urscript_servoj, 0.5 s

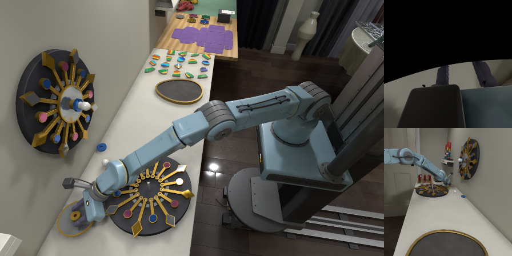R joints -33 79 -8 43 77 8 104, 794 450 835, 68 48 -55, -57 82 0, 40. Torso joints 525. Base. Camera 435 662 1514, 5 -68 -73, -99 -14 6
servoj([-0.5799, 1.3717, -0.1322, 0.7567, 1.3367, 0.1390, 1.8148])
rq_move(114)
set_torso([0.525])
set_base([0.000, 0.000, 0.0000])

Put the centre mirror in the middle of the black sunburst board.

servoj([-0.5781, 1.3775, -0.1247, 0.7529, 1.3390, 0.1344, 1.8084])
rq_move(252)
set_base([0.000, 0.000, 0.0001])
